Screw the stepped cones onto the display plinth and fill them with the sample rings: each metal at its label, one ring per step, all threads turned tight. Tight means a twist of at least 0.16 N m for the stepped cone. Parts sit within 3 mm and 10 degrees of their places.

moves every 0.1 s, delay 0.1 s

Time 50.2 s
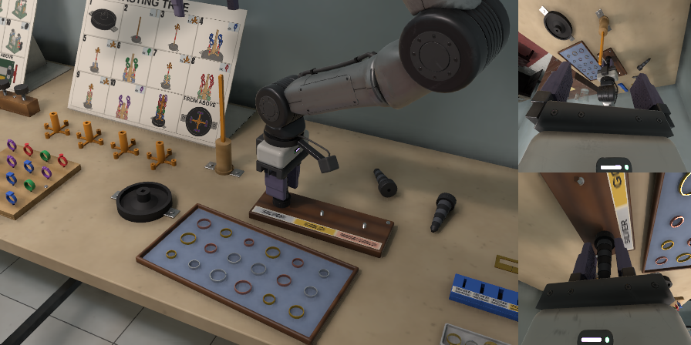C535 R508659460500600500452501412031e555566412 L473594511510596475593500538094e389569520

R501500500499449500500
R500500500500449500500
R500500500500448500500
R500500500499448500500
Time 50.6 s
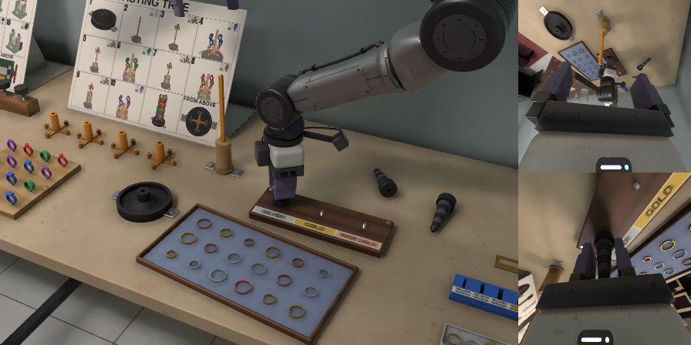C535 R508659460500600500538500408031e564564426 L473594511510596475593500538094e389569520

R500500501499448500500
R499500501500449501500
R499500500500449501500
R500500500500448500500
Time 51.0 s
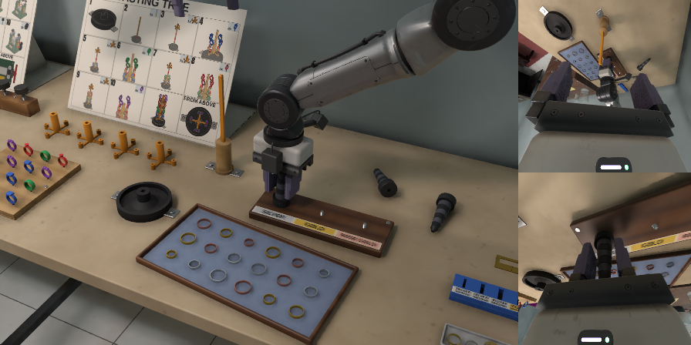C535 R508659460500600500593500462031e568562438 L473594511510596475593500538094e389569520

R500499500500448500500
R500499500499448500500
R500500500499449500500
R500500501500449500500
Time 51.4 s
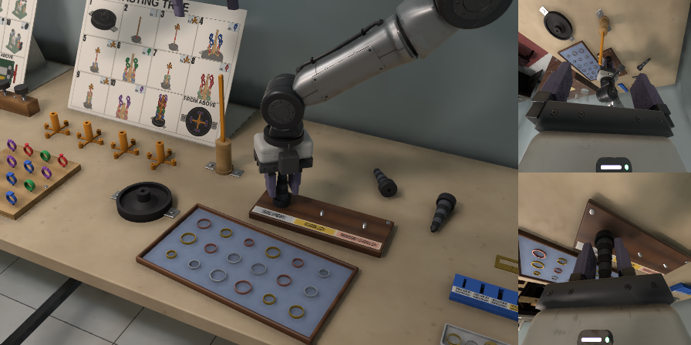C535 R508659460500600500595500530031e569560448 L473594511510596475593500538094e389569520

R500500500500457500500
R501500500500477500500
R500500500500493500500
hold
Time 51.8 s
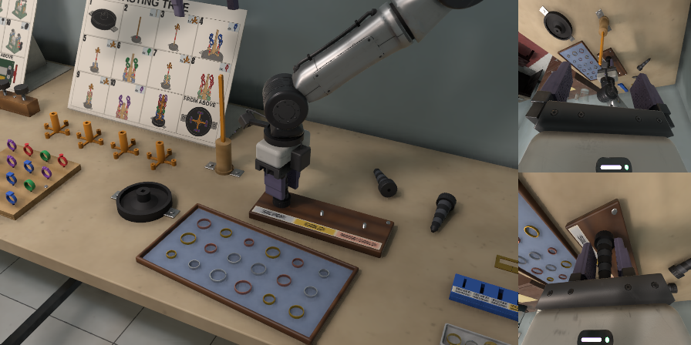C535 R508659460500600501562500578031e568557459 L473594511510596475593500538094e389569520

hold
hold
R500500500499501500469
hold
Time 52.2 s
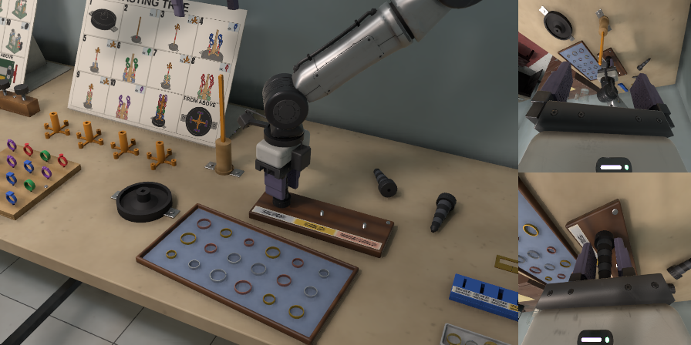C535 R508659460500600500562500579031e568557460 L473594511510596475593500538094e389569520

R500500500500500500500
hold
hold
hold
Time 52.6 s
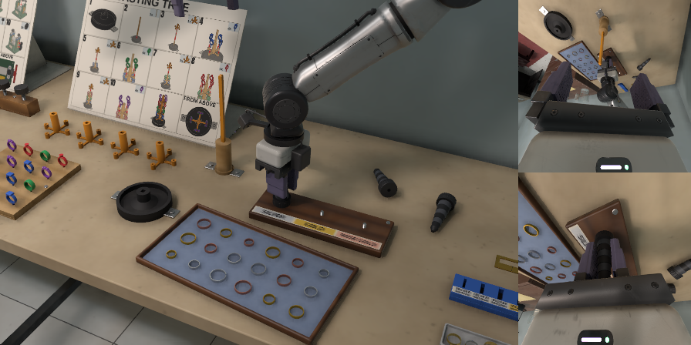C535 R508659460500600500562500579021e568557460 L473594511510596475593500538094e389569520

R500500500500501500500
R500500500500518500500
R500500500500539500500
R500500500500549500500
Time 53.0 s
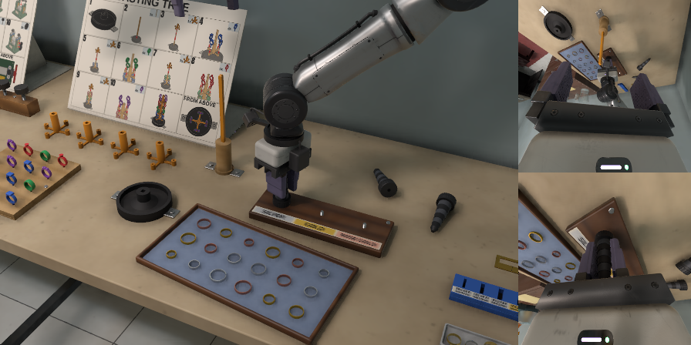C535 R508659460500600500582500558020e569558454 L473594511510596475593500538094e389569520

R500500500500551500500
R500500500500552500500
R500500500500552500500
R500500500500552500500
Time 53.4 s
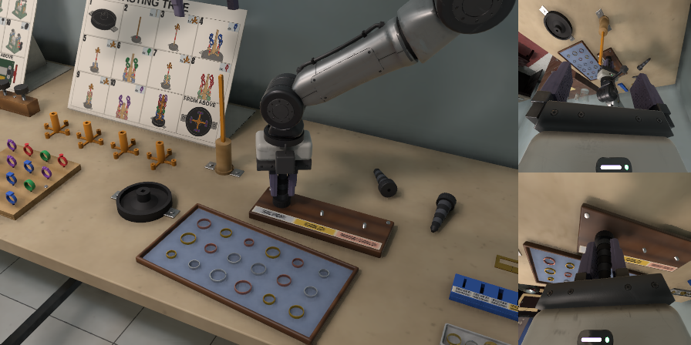C535 R508659460500600500599500484020e568561440 L473594511510596475593500538094e389569520

R500500500500552500500
R500500500500552500500
R500500500500552500500
R500500500500551500500
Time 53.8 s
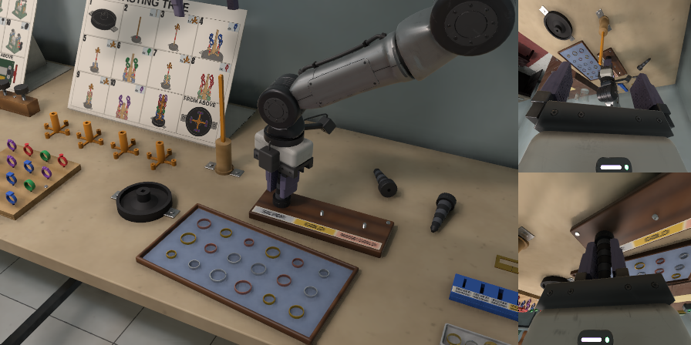C535 R508659460500600500565500424020e566563430 L473594511510596475593500538094e389569520

R500500500500551500500
R500500500500552500500
R500500500500552500500
R499500500500551500500e484505478
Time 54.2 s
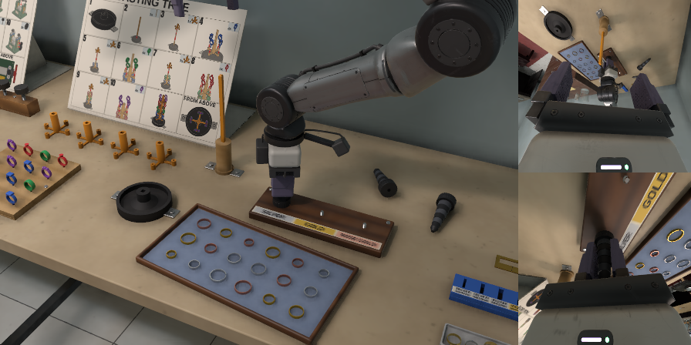C535 R508659460500600500492500400020e560565419 L473594511510596475593500538094e389569520

R499500500500552500500
R499500500500552500500
R499500500500552500500
R499500500500552500500
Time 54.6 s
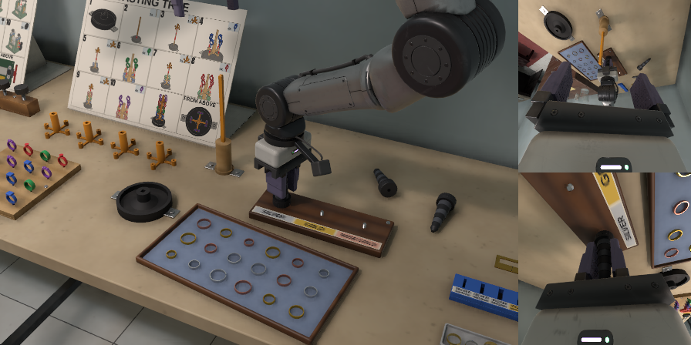C535 R508659460500600500424500435020e552567408 L473594511510596475593500538094e389569520

R499501500500552500500
R499501500500551500500
R499501500500551500500
R499501500500552500500
